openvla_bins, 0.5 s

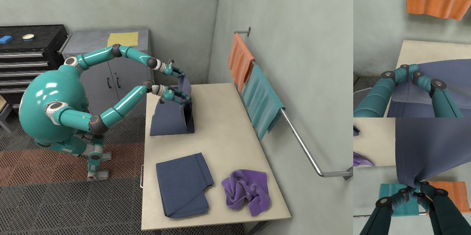R 55 -98 1106, 87 27 41, -9 -74 67, 0, tips 0 -3 145, 12 7 148, -12 -1 146. L 42 -302 1426, 88 27 39, 8 73 -68, 0, tips 0 -2 142, 12 4 144, -12 -17 144. Base. Camera 1802, 0 -67 -74

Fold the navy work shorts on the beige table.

163 117 119 128 126 132 0 128 128 128 128 128 128 128 128 128 147 120 121 128 125 131 0 128 128 128 128 128 128 128 128 128 128 128 128
